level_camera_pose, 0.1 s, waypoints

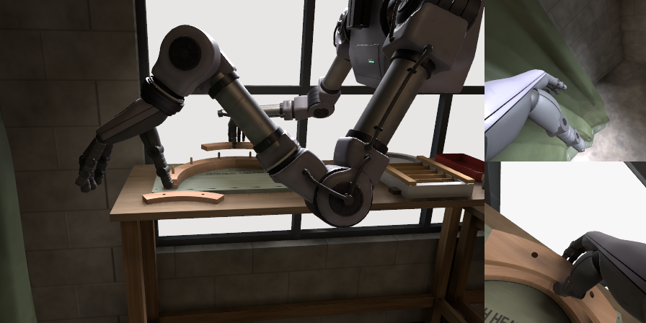R -34 391 1574, 0 100 0, -14 0 99, 44, tips 15 16 124, 23 75 125, 5 75 126, -13 74 122, -33 70 109. L -176 202 563, 0 100 0, 100 0 -2, 96, tips 15 12 123, 26 -105 124, 5 -106 125, -16 -106 122, -40 -102 103. Base. Camera 493, 0 29 96, 100 -1 0
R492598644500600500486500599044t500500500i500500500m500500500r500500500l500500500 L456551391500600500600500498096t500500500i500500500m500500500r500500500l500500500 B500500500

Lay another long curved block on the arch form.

R492600644500600500486500599030t502520496i499490498m500494499r500498499 L456550391500600500600500498096
